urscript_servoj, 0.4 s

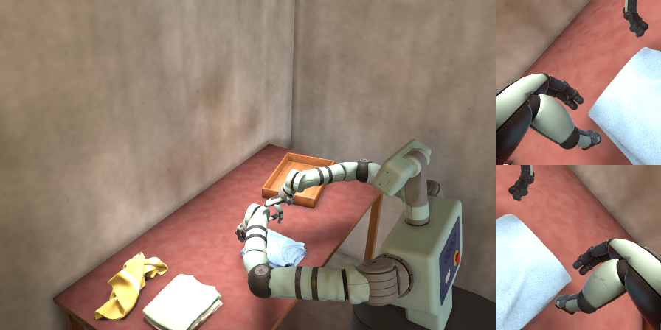R joints 82 47 -62 90 83 -78 75, 621 -85 84, -10 12 -99, 98 20 -7, 45, tips 13 11 105, 17 68 106, 3 68 105. L joints 83 46 -62 89 83 -78 76, 621 77 85, -10 -12 -99, -98 20 7, 45, tips 12 -10 104, 18 -68 105, 4 -68 105. Torso joints 177. Base. Camera -127 1127 1151, 50 -71 -50, -82 -57 -2
servoj([1.4354, 0.8235, -1.0763, 1.5641, 1.4520, -1.3628, 1.3126]) # right
rq_move(114) # right
set_thumb([0.013, 0.011, 0.105]) # right
set_index([0.017, 0.068, 0.106]) # right
set_middle([0.003, 0.068, 0.105]) # right
servoj([1.4422, 0.8041, -1.0788, 1.5539, 1.4457, -1.3598, 1.3181]) # left
rq_move(113) # left
set_thumb([0.012, -0.010, 0.104]) # left
set_index([0.018, -0.068, 0.105]) # left
set_middle([0.004, -0.068, 0.105]) # left
set_torso([0.177])
set_base([0.000, 0.000, 0.0000])

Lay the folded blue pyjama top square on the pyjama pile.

servoj([1.4891, 0.7053, -1.0778, 1.3081, 1.5647, -1.3875, 1.1685]) # right
rq_move(113) # right
servoj([1.5011, 0.6817, -1.0808, 1.2874, 1.5650, -1.3891, 1.1599]) # left
rq_move(112) # left
set_thumb([0.013, -0.010, 0.104]) # left
set_middle([0.004, -0.069, 0.105]) # left
